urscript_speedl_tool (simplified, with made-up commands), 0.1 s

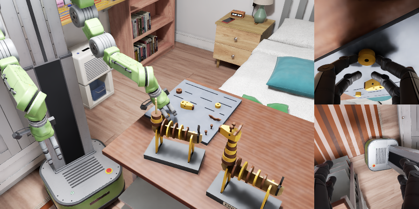R -443 762 732, -14 97 18, -61 -23 76, 126, tips 18 -74 147, 18 74 147, -18 74 147, -18 -74 147. L 33 817 972, 39 91 17, -40 0 91, 29, tips 18 22 146, 18 -23 146, -18 -17 145, -18 17 145. Base. Camera 855, -2 62 79, 100 3 0

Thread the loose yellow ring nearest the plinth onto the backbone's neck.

right: speedl(in_tool([0.000, 0.000, 0.000, 0.00, 0.00, 0.00]), a=5)
right: rq_move(0)
right: set_thumb([0.000, 0.000, 0.000])
right: set_index([0.000, 0.000, 0.000])
right: set_middle([0.000, 0.000, 0.000])
right: set_ring([0.000, 0.000, 0.000])
left: speedl(in_tool([-0.028, -0.003, -0.062, 0.00, 0.00, 0.00]), a=5)
left: rq_move(227)
left: set_thumb([0.000, 0.000, 0.000])
left: set_index([0.000, 0.000, 0.000])
left: set_middle([0.000, 0.000, 0.000])
left: set_ring([0.000, 0.000, 0.000])
set_base([0.000, 0.000, 0.00])
